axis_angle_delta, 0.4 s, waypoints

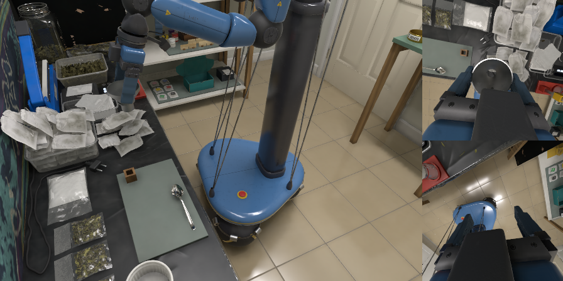R 347 -322 163, 9 -1 -100, -9 -100 0, 94. L 500 229 208, 34 6 -94, 16 -99 0, 83. Base. Camera 444 900 595, -20 -72 -66, -97 26 1

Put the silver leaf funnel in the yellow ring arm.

right position: 0.0 0.0 0.0
left position: 0.0 -14.8 0.1; rotation: -0.88 -0.05 -0.47 0.3; gripper: 8.0
base: 0.0 0.0 0.0
